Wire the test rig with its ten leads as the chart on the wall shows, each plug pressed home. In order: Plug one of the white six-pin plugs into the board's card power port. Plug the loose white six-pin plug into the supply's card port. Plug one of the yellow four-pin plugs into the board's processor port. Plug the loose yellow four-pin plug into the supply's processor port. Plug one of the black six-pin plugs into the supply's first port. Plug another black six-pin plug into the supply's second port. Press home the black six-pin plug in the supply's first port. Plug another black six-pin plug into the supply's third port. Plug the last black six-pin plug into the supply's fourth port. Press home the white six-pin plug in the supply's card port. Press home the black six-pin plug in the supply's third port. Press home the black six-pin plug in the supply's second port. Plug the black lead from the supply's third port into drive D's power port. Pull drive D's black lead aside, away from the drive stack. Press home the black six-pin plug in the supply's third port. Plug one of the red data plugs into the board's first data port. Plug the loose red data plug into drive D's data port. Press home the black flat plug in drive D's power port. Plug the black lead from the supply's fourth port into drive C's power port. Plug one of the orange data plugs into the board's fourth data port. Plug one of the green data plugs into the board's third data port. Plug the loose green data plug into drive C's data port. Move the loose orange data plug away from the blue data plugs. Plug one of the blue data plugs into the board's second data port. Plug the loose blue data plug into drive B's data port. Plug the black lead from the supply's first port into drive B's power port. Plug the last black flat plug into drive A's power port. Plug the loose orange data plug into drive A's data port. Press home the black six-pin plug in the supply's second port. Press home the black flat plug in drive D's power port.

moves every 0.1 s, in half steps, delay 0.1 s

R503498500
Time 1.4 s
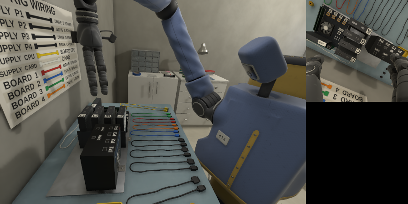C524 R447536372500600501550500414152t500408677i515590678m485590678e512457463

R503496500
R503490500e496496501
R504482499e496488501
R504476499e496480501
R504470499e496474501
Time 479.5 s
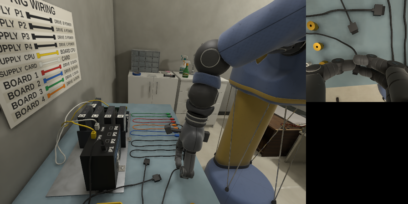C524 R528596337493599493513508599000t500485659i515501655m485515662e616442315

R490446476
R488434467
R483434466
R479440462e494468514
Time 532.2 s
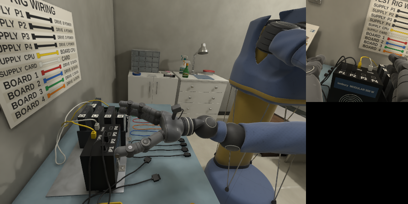C524 R480557339401496484485482597147t500414678i515584679m485584679e664532312

R500482494505514462500t500507499i500490499m500490499
R497484494503514460500t500506500i500489500m500489500
R496484496503514460500t500506500i500488500m500488500
R496484496503514460500t500507500i500488500m500487500
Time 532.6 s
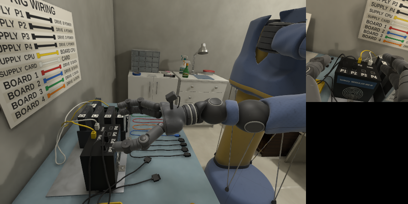C524 R479555337403522493489482598122t500425677i515569678m485570678e661500305

R499484496503514460500t500508500i500488500m500488500e449350499
R499482496502514462500t500508500i500488500m500488500e441356508
R497484494500514460500t500508500i500488500m500488500
R496486496502512459500t500509500i500488500m500488500
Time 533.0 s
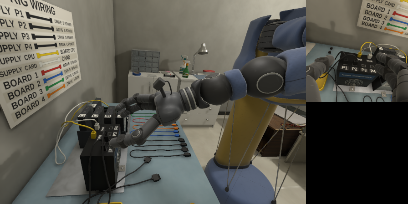C524 R478553336412547503494482598098t500434677i515555678m485555678e652470304

R494484497502512459500t500510500i500488500m500488500
R494484497500514460500t500510500i500488500m500488500
R496484496500514463500t500510500i500488500m500488500
R493484496500514463500t500511500i500488500m500488500e408424537
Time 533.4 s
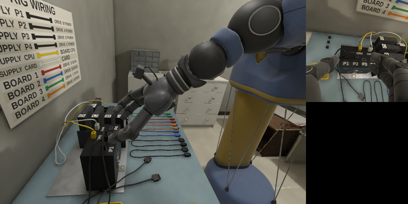C524 R478551335430570512499482598071t500446677i515540678m485540678e638447309

R492486497499516462500t500512500i500495500m500495500
R493488498498516463500t500512500i500495500m500495500
R493488498498518463500t500513500i500497500m500497500
R492488497498520466500t500501499i500499500m500499500
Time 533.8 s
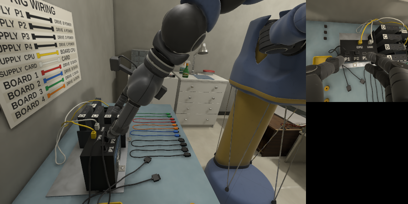C524 R477550334453586518505482598048t500460677i515530678m485530678e621431318

R490490498498520466500t500507498i500492499m500492499
R492490500496522467500t500505500i500499500m500499500
R492492500495524469500t500504500
R490494498493526470500i500502500m500501500
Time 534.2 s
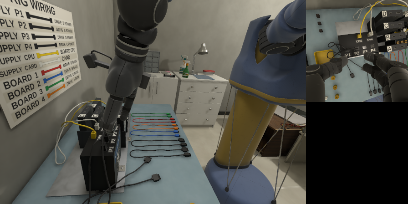C524 R475548333479595522515481597034t500469676i515525678m485525678e599421330

R490494498493528473500t500502500m500501500
R492494500492530474500
R492496500492532477500
R493498501492534477500
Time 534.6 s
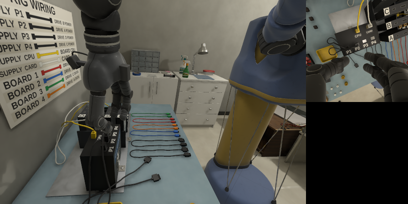C524 R474548332503598519530481593033t500471676i515527678m485527678e576415348

R493498501492534480500
R493498501490534484500
R493498501490536487500
R493498501492538489500
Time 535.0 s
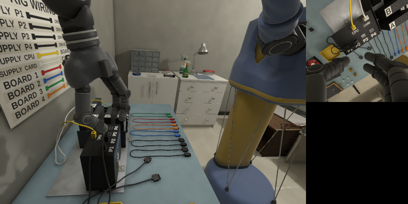C524 R472548331520597511550480584033t500472676i515527678m485527678e557414367

R494500503493538490500
R496500501494538494500
R496500501494538497500
R496500501496538499500
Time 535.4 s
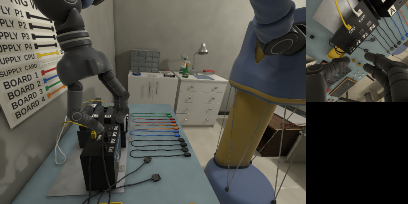C524 R470548331529596499571480568033t500472676i515527678m485527678e547414382

R496502504499538499500e470510543
R496502504500538500500
R496500501500538500500
R496502501501538501500
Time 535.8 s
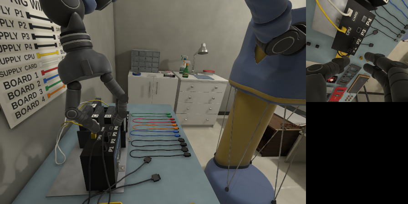C524 R469549331528595489587480545033t500472676i515527678m485527678e543412391

R497502503501538501500
R497500503501538501500
R497502503501538501500
R494502503501538501500
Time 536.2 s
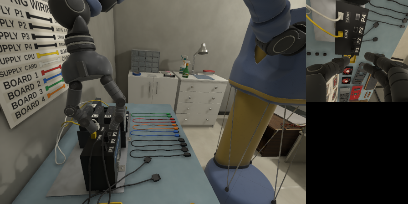C524 R467550331524596483596479518033t500472676i515527678m485527678e542409396

R496502501501538501500e494508500
R496502501501538501500e500508489
R496500501501538501500e502508484
R497500503503538500500
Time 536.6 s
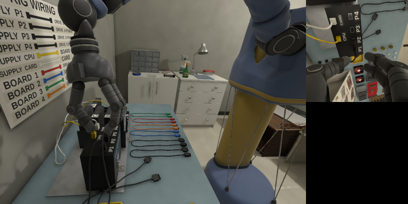C524 R466552330517596478597480489033t500472676i515527678m485527678e543407397

R497500503501538499500e497508491
R496502501500538500500e499510484
R496502501501536501500
R500500503500522500500
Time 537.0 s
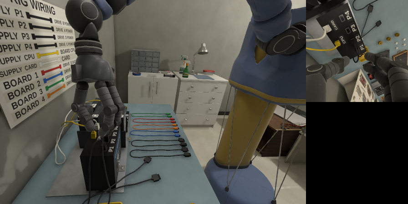C524 R464553330511596475590480461033t500472676i515527678m485527678e546406395

R500496503500508500500
hold
hold
R507510513t500504500i500497500m500496500
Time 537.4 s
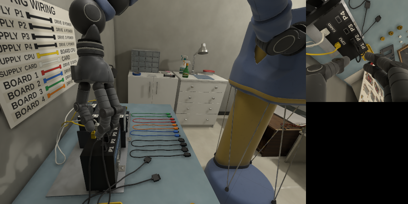C524 R463553330508596475586480452033t500472676i515527678m485527678e546405396

R511524523t500503500i500498500m500498500
R511526526t500512497i500491498m500491498
R508522523500498500500t500502500i500498500m500498500
R507518518t500511497i500492498m500491498
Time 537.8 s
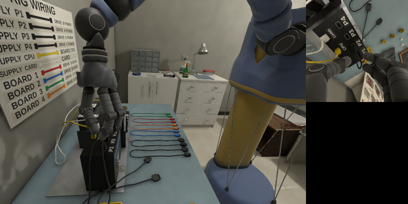C524 R465558334508596475586480452024t500477676i515523677m485523677e545406396

R505514514t500496502i500502501m500501501
R503508509m500502501
R503502506m500504502
hold
